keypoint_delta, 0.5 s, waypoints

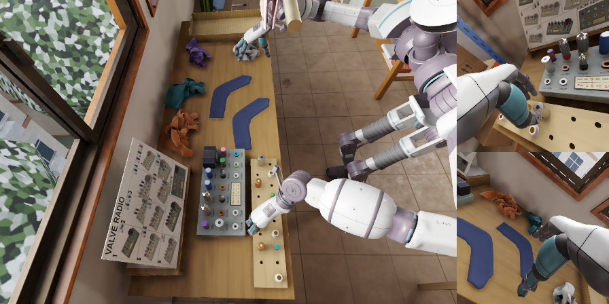R 66 815 1033, 0 100 0, -100 0 -4, 119, tips 21 -14 152, 30 130 154, 6 130 155. L 59 952 249, 0 100 0, 81 0 59, 41, tips 21 -27 153, 34 -88 154, 9 -89 155. Base. Camera 1867, -6 86 51, 100 7 0

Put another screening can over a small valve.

R500500500 L501535501480500485517499512t500487500i500511500m500510500 B500500500
